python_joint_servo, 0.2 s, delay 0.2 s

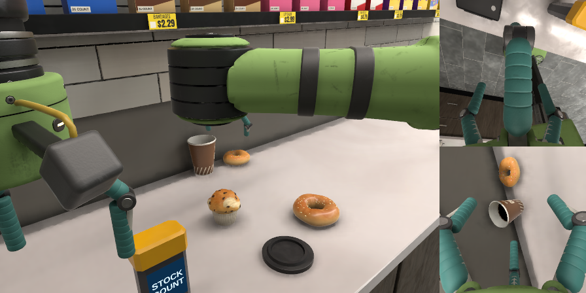R joints 92 -1 90 91 91 50 36, 410 -661 185, 4 -65 -76, -78 45 -42, 102. L joints 107 2 -90 72 -74 95 -108, 473 -61 243, 0 0 -100, 0 -100 0, 102. Torso joints 760. Camera 311 92 406, 16 -92 -35, -99 -15 -6
right.servo_j([1.609, -0.022, 1.574, 1.594, 1.586, 0.867, 0.633])
right.gripper.move(0.102)
left.servo_j([1.867, 0.027, -1.571, 1.260, -1.291, 1.667, -1.893])
left.gripper.move(0.102)
torso.move(0.760)

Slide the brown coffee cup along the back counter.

right.servo_j([1.454, 0.016, 1.604, 1.398, 1.776, 0.622, 0.439])
left.servo_j([1.867, 0.027, -1.571, 1.261, -1.291, 1.667, -1.893])
